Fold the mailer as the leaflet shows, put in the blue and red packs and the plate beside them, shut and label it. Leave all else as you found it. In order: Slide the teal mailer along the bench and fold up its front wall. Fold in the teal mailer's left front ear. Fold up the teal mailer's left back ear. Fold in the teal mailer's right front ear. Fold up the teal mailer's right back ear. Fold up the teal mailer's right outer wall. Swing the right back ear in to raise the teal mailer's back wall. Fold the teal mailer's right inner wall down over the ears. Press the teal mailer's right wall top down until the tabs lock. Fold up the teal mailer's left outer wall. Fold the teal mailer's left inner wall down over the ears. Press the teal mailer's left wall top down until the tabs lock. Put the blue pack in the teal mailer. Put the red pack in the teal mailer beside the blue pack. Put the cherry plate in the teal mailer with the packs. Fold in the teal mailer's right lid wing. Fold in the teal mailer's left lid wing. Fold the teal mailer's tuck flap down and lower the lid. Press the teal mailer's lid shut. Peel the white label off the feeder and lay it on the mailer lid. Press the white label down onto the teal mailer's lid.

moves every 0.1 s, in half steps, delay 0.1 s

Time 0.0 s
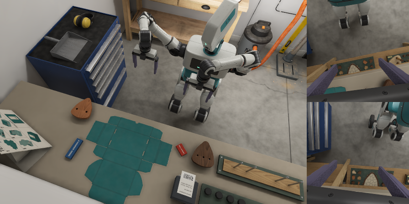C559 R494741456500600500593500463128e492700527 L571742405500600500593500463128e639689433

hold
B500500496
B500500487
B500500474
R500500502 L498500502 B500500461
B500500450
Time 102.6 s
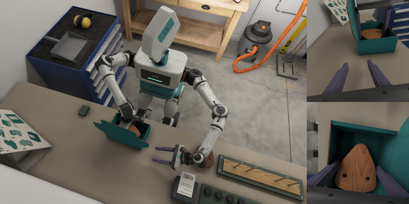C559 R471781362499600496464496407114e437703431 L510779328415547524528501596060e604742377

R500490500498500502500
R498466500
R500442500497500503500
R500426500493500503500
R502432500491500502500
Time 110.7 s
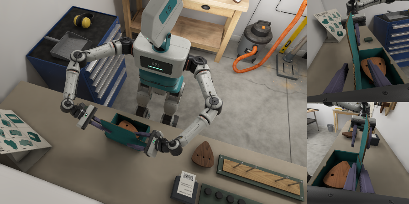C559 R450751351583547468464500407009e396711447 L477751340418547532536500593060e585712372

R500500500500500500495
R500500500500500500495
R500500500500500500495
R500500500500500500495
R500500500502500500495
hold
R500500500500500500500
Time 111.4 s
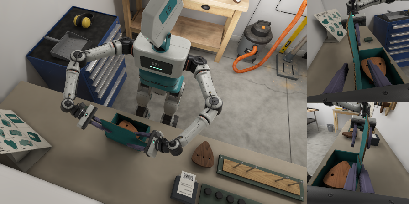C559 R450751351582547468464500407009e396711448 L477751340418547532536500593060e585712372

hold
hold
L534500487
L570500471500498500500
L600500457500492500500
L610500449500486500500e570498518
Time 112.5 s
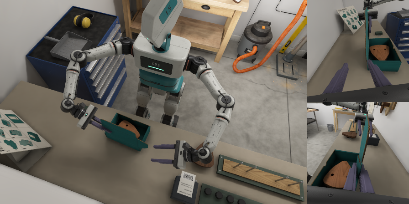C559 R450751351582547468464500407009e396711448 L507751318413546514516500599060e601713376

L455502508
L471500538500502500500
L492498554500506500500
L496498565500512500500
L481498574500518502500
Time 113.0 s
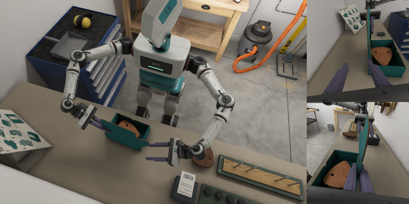C559 R450751352583547469465500406009e396711448 L501751324413547514516499599060e601713376

L457500570500522502500e488490497
L440500558500522500500e463492490
L430500536502520500500e438502482
R502500498 L431500517502516500500
L431502513
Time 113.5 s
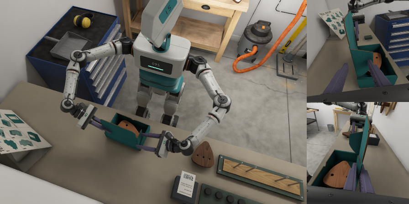C559 R450751352583547468464500407009e396711448 L489751338416547529532500595060e596712375

L437500515500502500500
L463500510
L487500501
hold
L500500498
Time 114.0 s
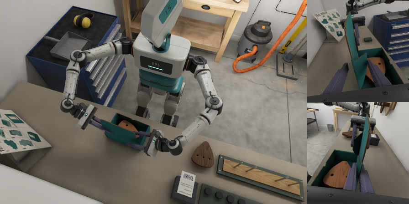C559 R450751351582547468464500407009e396711448 L477751341418547532536499593060e585712372

R502500500500500500510 L500500500500500500460
R502500500500500500504 L500500500500500500460
L500500500500500500460
hold
L500500498500498500460
hold
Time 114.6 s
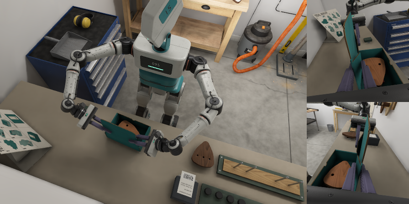C559 R450751351583547468464500407013e396711448 L477751341418547532536499593012e585712372

hold
hold
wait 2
R503504513482500506500 L504502511482498508500
R507506524464500514500 L509506523462498514500
R509506531457500517500e465500572 L512508529457498517500
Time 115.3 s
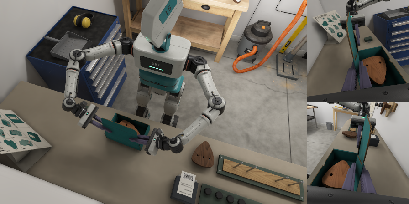C559 R451751353581546464464491407014e395711450 L478751343416546528536510593009e588712373

R510508529455500517500 L510512527458500515500
R510512529456500515500 L511514525458500515500
R510514529458500515500 L511518525457498517500e557514521
R508518526457500517500 L511520523457498517500e549524519
R509520525457500517500 L510522521460498515500e543534518
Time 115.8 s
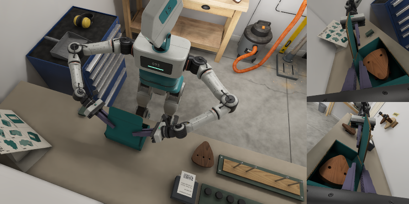C559 R454754361574540446469449420014e387715468 L480754351409540509531552579009e606715378

R509522523458500515500e496518528 L510524519460498515500e539542519
R508522520460500514500 L509524516462498516500e532546520
R503514513475502509500e495544530 L506516510477500509500e516526512
R501506504e499532512 Le509514506
R498502500500500500500
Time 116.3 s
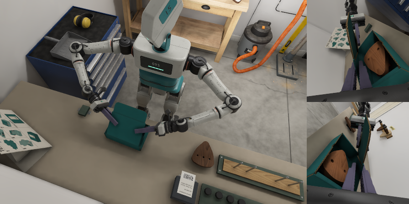C559 R455759365570529434476423441014e385723479 L482759355405531499524577559009e615724383

hold
R498502500500500500516
hold
hold
hold
hold
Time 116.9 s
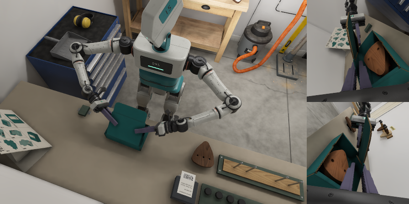C559 R455759365570530435477423440029e385724479 L482758355405531499524577560008e615725383

hold
R497498503
R473492519
R442486538
R418480555
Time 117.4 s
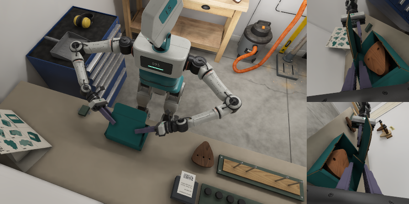C559 R451758368570529435476423440030e384724482 L482758355405531498524577560008e615725383

R415472561502500502500
R451450542505498522500
R496428516509496541500
R536424496512496546500
R558430489511498541500
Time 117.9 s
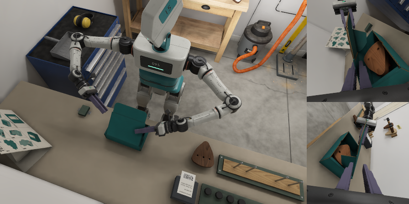C559 R439745379563546437493423437030e384719496 L482758355405531498524577560008e615725383

R573438484510498537500e507434422
R582446482510496535500
R586458481512494538500
R588472481514492540500
R579500485517490543500
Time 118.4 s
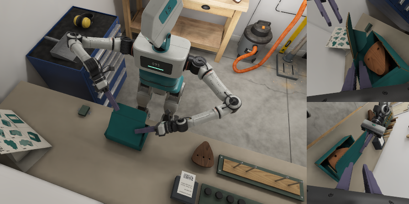C559 R458731375546570445520432430030e388701474 L482759355405531498524577560008e615725383

R562524489517490543500
R534522493510494527500
R511510498
hold
hold
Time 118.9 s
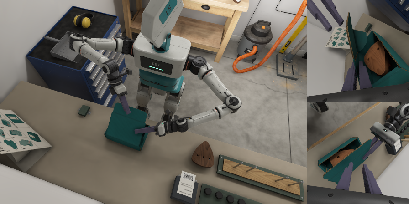C559 R472733373526586456542449425030e401687454 L482759355405531498524577559008e615725383

hold
hold
hold
R502500498
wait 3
R506516512502498500470e497496505
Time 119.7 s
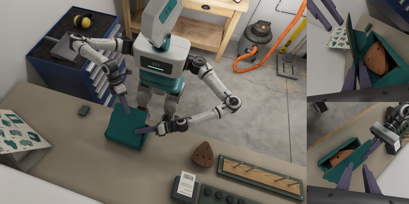C559 R472733373526586456542449425030e401687454 L482759355405531498524577560008e615725383

R511532525
R512544529500500500500
R514554530
R525560526
R534564524 L498496498504498501500
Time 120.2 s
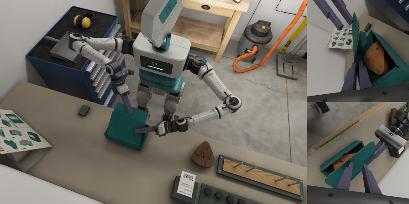C559 R474741378526586455542448425029e399688456 L482759355405531498524578558009e616725383

R517566516
R490566508 L495490495
R481554492e489524502 L492490498503494505500
R486540478 L493496503501496506500
R494534480 L499500506497500505500
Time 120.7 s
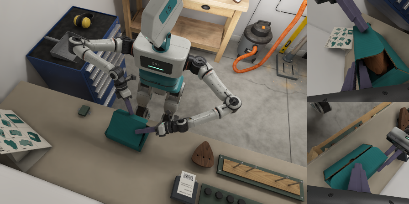C559 R475756380526586456542448426000e397693455 L483760355405531497524578557009e616725383

R498530489 L500506510490502506500
R500528500 L503516515481502510500
R503532505 L502520517477502511500
R503530505 L503520515477504511500
R503526505 L501520515477504511500
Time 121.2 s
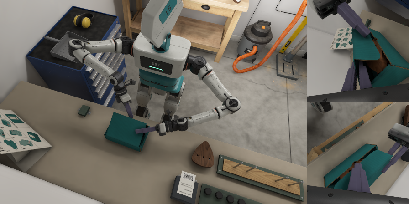C559 R475764379527586457542449425000e397696453 L483762356403524492518588544009e618734386

R502520502 L501516513484502509500
R500506500 L500512510491502504500
R502474502 L500508508
R502442502
R500438500e503472513
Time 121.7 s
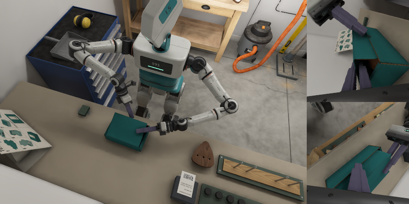C559 R475766381527586457542449425000e397697453 L483765357402517489513594531008e620743390

R495452487e505478505
R478478442e507498485
R465498408e513512468
R476512435
R492514482
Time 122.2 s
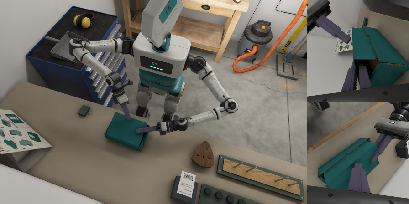C559 R471756370527586457542449425000e399694451 L484765357402517490513594531008e620743390

R500510502
hold
hold
hold
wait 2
R498500500
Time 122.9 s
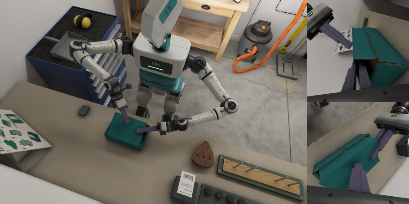C559 R470758368527586457542449425000e399695450 L484765357402517490513594531008e620743390

hold
hold
hold
L500504502502502500514
hold
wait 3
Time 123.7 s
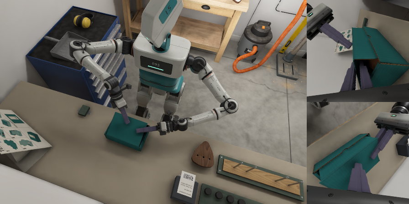C559 R470758368527586457542449425000e399695450 L484765358402517490513594531022e620744390

hold
L516500500
L550496497
L590492492e562494553
L615488491500500502500e575482568
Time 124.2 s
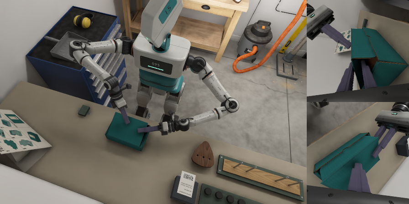C559 R470758368527586456542449425000e399695450 L488765358402517491513594532023e623744393

R500510502 L607476489e564478564
R501524506 L584458484e543474545
R501532506500498500500 L559452476501494494500
R499530504 L542460470506484483500
R499524504 L533468471507476477500
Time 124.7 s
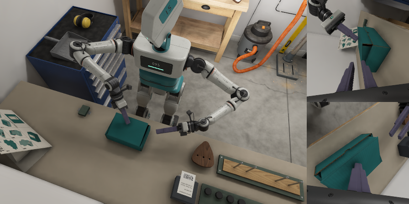C559 R470762369527586457543449425000e398697450 L514757353402519488514594532022e639736407

R505524505 L538472468508470475500
R520522513 L558482452508466473500
R534522522 L580494436509460469500
R529518517 L597510424511456468500
R513512507 L606524413510452465500
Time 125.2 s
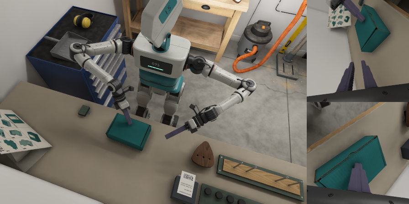C559 R474769372527586457543449426000e399698449 L528751342417544464526586545022e643723412

R504508501 L605538407508450465500
L600550404506448466500
L584562402506446466500
L564570406504446466500
L538550433502460474500
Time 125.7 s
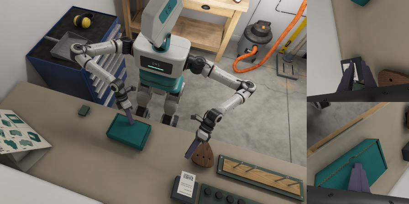C559 R476770373527586456543449426000e399699448 L553760319454566440526574562022e640724406

L514522474
L501506496
hold
hold
hold
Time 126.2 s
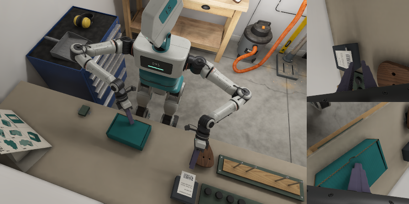C559 R476770373527586457543449426000e399699448 L560768308479572434522570568022e634727398

L500502502
L498504502
hold
hold
hold
R500472500 L488504473500500500508e482496480
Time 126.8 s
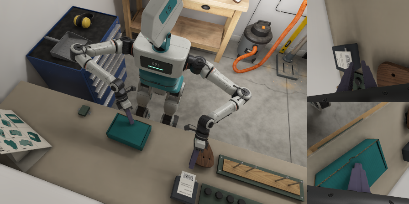C559 R476770373527586457543449426000e399699448 L560769308479572434522570568022e634728398

R494444499 L477508450e465502463
R471434491504492501500 L478504452
R446440486508484502500 L487502466
R425456479508484502500 L493498478
R413478476508484502500 L494500488
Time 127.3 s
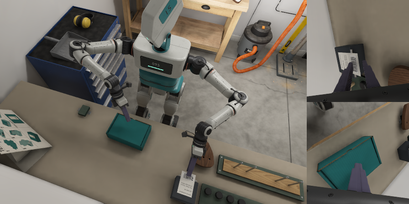C559 R469757371529587461548452427000e398696452 L556770299479572434522569569030e627728392

R409496475506484501500
R408504473506484501500e493516503
R407508475508482502500 L500500500
R417508477508478502500
R450506487
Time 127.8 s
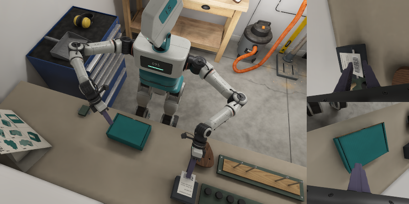C559 R444755364533590472559457432000e395701453 L555770297479572434522570568030e626728391

R482502496502496502500
hold
hold
hold
hold
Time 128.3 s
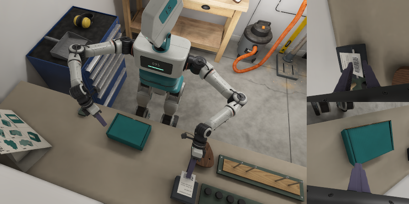C559 R438756363535591477564459435000e396703451 L555770297479572434522570568030e626728391

L502498500
hold
hold
hold
L500500500500500500470
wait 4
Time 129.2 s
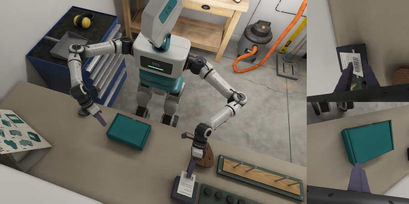C559 R438756363534591476564459435000e396703451 L555770297479572434522570568021e626728391

hold
L502520502
L502516502
L502512502
L501510504
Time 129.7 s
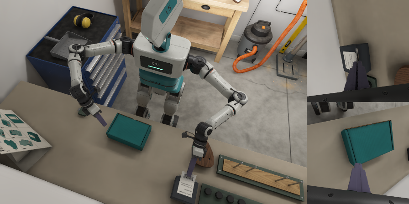C559 R438756363534591476564459435000e396703451 L555767297478570432521572566002e627728391

L503512505
L503512505
hold
hold
L502492502
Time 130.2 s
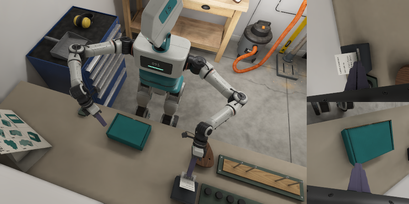C559 R438756363534591476564459435000e396703451 L555766296478570432521572566000e627728391

L500466500
L496434489
R500500500 L493424484
L494422482
L488422489
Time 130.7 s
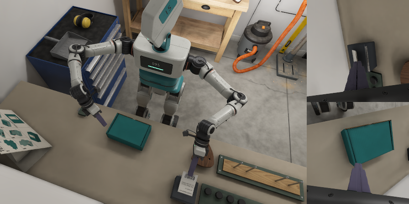C559 R438756363534591476564459435000e396703451 L555754295478572434522570568000e623724388

L461430520500502500500
L428440554
L408458573
L400476578498502500500
L400492580
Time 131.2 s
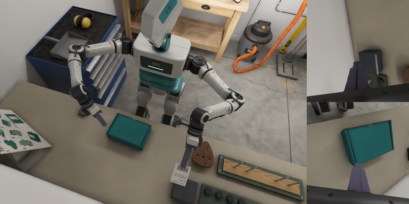C559 R438756363534591476564459435000e396703451 L543737301478572434522570568000e615718382

L400498580500502500500
L398502581e436484473
L398506581500502500500
L400510580
L400512580502502500500
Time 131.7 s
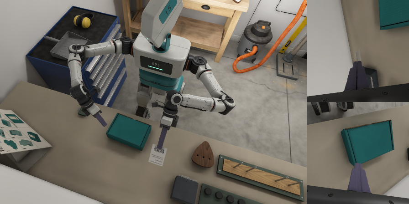C559 R438756363534591476564459435000e396703451 L512736326477571433524571567000e598714375

L399514582502504502500
L400516580
L400518580500502500500
L400520580500502500500
L400526580500504500500e398480518
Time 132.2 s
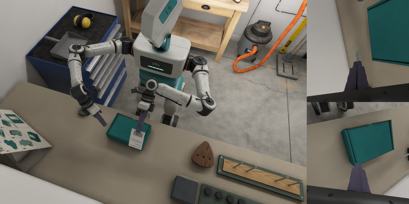C559 R438756363534591476564459435000e396703451 L485740348475571434524570567000e571712372

L409530574e411476523
L445518545500502502500
L482506514500502502500
hold
hold
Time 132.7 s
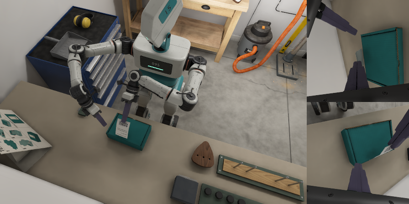C559 R438756363534591476564459435000e396703451 L466745363474570434525571566000e551709376

hold
hold
L503520515
L504538530
L505536532e496502501
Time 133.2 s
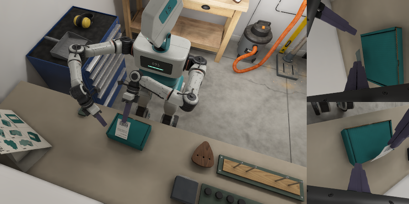C559 R438756363534591476564459435000e396703451 L467747364474571434525571566000e552709376

L506526526e500484502
L510522521e500488502
R508500500 L508524518e498506500
R550502495 L506526518e496514499
R594504491 L507528516
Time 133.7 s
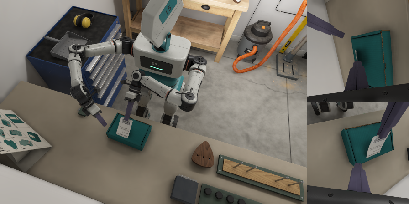C559 R439756363534591476564459435000e396702451 L468755371473570434525571566000e551709376

R604516487 L508530512
R588532483 L504530509
R559544485e521506470 L500530508
R533546491 L501524506
R515542497 L501514504
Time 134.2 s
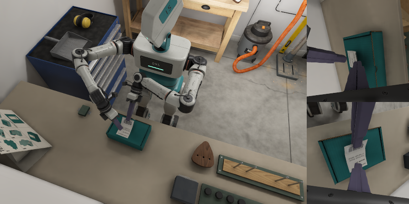C559 R461763359534591477564459435000e403702441 L470763374474570434525571566000e550713376

R504538499
R500520498 L500500500
R498506500
hold
hold
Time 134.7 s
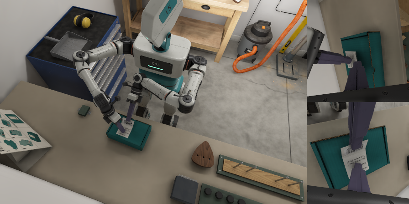C559 R464769358534591476564459435000e403705440 L470765375473570434525571566000e549714376

L500500500500500500516
hold
hold
hold
hold
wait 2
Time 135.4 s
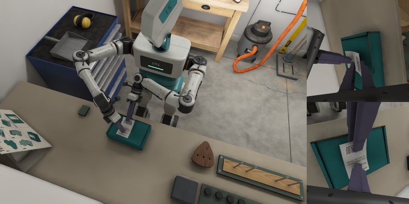C559 R464769358534591476564459435000e403705440 L470765375473570434525571566016e549714376

hold
R500506500 L501498504e500486502
R498510500 L507492514e499468504
R498512500 L511482525e494464507
L512476529e494466507
